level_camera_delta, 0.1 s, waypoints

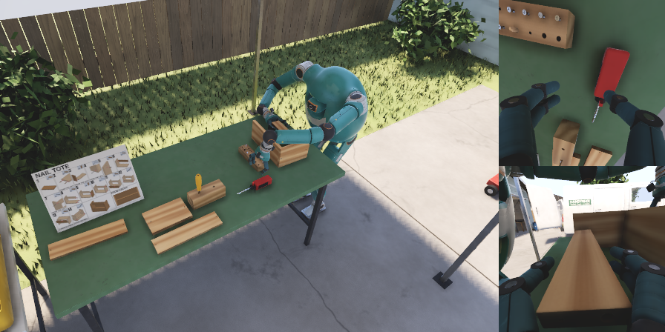R 272 1291 1753, 51 1 -86, -86 0 -51, 82, tips 0 -50 146, 12 49 147, -12 49 146. L 107 1250 1331, -20 98 9, 64 20 -74, 65, tips 0 42 146, 12 -41 146, -12 -41 146. Base. Camera 1359, 3 68 73, 100 -5 0

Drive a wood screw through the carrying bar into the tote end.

R499500499500499501501i500500500m500501500 L510519461474511496500t500500500i500499500m500500500 B501500500
